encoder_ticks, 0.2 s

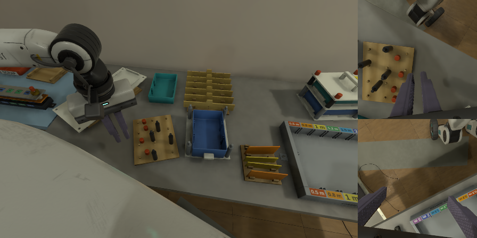R joints 139 88 -116 116 -78 109 -132, 329 -425 218, 0 0 -100, 30 95 0, 128. L joints 112 83 -113 141 -90 86 -67, 284 304 95, 1 -1 -100, -82 57 -1, 14. Torso joints 333. Base. Head 29 52. Camera 136 36 495, 54 30 -78, 48 -88 0
3629,3045,724,3373,1160,3293,545,128,3319,2995,758,3653,1025,3032,1284,14,333,0,0,2048,2374,2636

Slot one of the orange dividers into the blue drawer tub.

3628,3045,724,3372,1160,3292,544,128,3318,2943,771,3652,1044,3024,1358,14,333,0,0,2048,2374,2635
